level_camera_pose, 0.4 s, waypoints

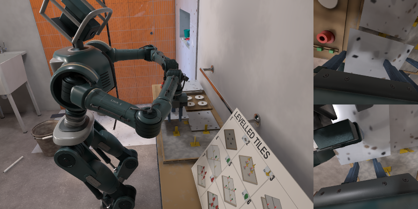R 57 543 888, -1 100 -4, 100 2 6, 41. L 50 541 1023, 1 100 -9, 10 -9 -99, 110. Base. Camera 635, -2 46 89, 100 5 0
R514636472499600496600502506041 L512635506501600491510491401110 B500500500

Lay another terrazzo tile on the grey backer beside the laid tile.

R513635475499600501600501507040 L512634502502599485510485402110 B500490500
